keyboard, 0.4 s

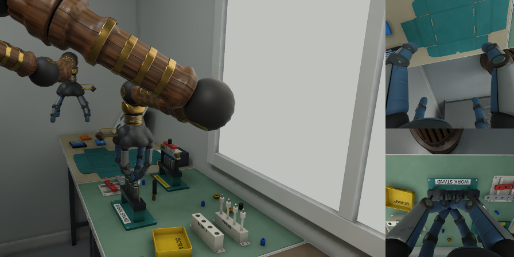R -188 372 974, 0 100 0, 29 0 96, 8, tips 0 -13 178, 13 0 178, 0 14 178, -14 0 178. L -610 280 1529, 0 100 0, 88 0 -48, 195, tips 0 110 179, 110 0 179, 0 -110 179, -110 0 179. Camera 520, 1 20 98, 100 -4 0

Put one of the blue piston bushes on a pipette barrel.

R> f15 x8 thumb 0 13 -11 index -19 -1 -18 middle 1 -19 -18 ring 19 1 -19
